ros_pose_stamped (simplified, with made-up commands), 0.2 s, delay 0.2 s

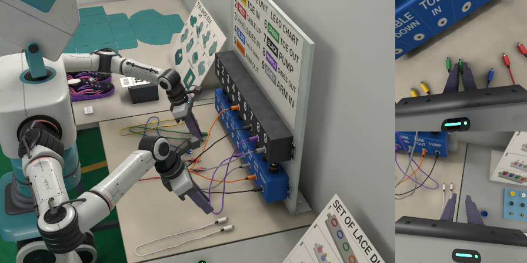R 450 -379 1022, 50 -1 -87, -2 -100 0, 26. L 576 129 866, 34 -16 -93, -42 -91 0, 12. Base. Camera 144 -1413 2047, 22 78 -58, 96 -28 -2
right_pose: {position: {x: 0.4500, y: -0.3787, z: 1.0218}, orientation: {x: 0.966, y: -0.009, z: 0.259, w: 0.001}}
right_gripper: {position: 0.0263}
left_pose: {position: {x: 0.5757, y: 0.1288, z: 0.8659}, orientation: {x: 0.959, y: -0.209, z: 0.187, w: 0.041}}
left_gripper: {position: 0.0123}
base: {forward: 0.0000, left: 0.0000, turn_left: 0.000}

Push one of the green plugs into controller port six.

right_pose: {position: {x: 0.4499, y: -0.3787, z: 1.0218}, orientation: {x: 0.966, y: -0.009, z: 0.260, w: 0.002}}
left_pose: {position: {x: 0.5645, y: 0.1281, z: 0.9323}, orientation: {x: 0.962, y: -0.194, z: 0.187, w: 0.051}}
left_gripper: {position: 0.0000}
base: {forward: 0.0001, left: 0.0000, turn_left: 0.000}
